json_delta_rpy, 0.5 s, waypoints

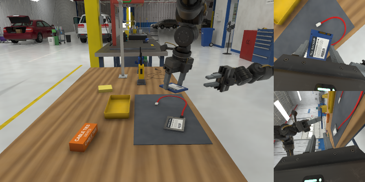R 502 33 119, 34 94 1, 15 -4 -99, 25. L 588 172 117, 25 -6 -97, -22 -98 0, 69. Camera 169 800 362, 67 -66 -34, -71 -71 -1

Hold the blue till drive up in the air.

{"right": {"position": {"x": 18.5, "y": 31.4, "z": -9.9}, "rotation": {"roll": 2.1, "pitch": 8.5, "yaw": -5.7}}, "left": {"position": {"x": 3.8, "y": -42.3, "z": 3.4}, "rotation": {"roll": 0.0, "pitch": -0.1, "yaw": -13.5}, "grip": 0.54}}
